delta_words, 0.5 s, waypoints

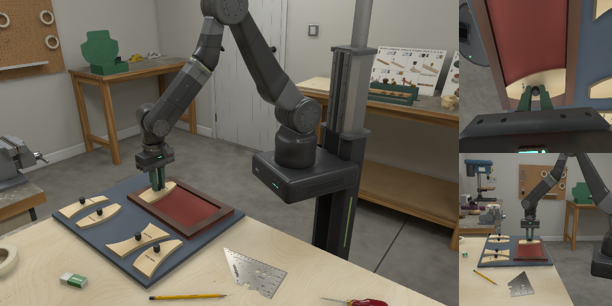R -233 535 950, 0 100 0, -70 0 -71, 16. Camera 594, -1 41 91, 100 2 0

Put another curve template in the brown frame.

R left 1 up 5 tipaway 0 open 12
